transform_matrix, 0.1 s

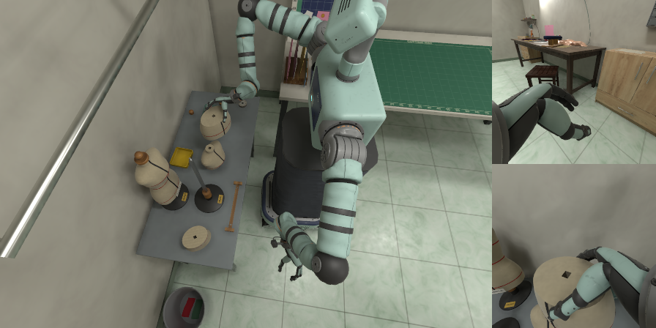R 473 -91 287, 38 67 -64, 85 -53 -5, 81, tips 13 -12 102, 17 94 101, 3 97 100. L 140 535 116, 37 63 -68, 86 -51 0, 40, tips 13 -13 105, 18 -66 105, 4 -66 106. Base. Camera 271 584 1134, 5 -46 -89, -100 -6 -2
right matrix: 0.373 0.846 0.382 0.473 0.522 -0.532 0.667 -0.091 0.767 -0.049 -0.639 0.287; gripper: 0.081; thumb: 0.013 -0.012 0.102; index: 0.017 0.094 0.101; middle: 0.003 0.097 0.100
left matrix: 0.344 0.863 0.369 0.140 0.589 -0.505 0.631 0.535 0.731 0.000 -0.682 0.116; gripper: 0.040; thumb: 0.013 -0.013 0.105; index: 0.018 -0.066 0.105; middle: 0.004 -0.066 0.106
base: 0.000 0.000 0.000

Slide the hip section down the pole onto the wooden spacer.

right matrix: 0.287 0.918 0.273 0.482 0.574 -0.393 0.718 -0.073 0.767 -0.050 -0.640 0.312; gripper: 0.080; thumb: 0.013 0.011 0.105; index: 0.016 0.074 0.106; middle: 0.004 0.087 0.103
left matrix: 0.344 0.863 0.370 0.140 0.589 -0.505 0.631 0.536 0.731 0.001 -0.682 0.116; gripper: 0.041; thumb: 0.013 -0.012 0.105
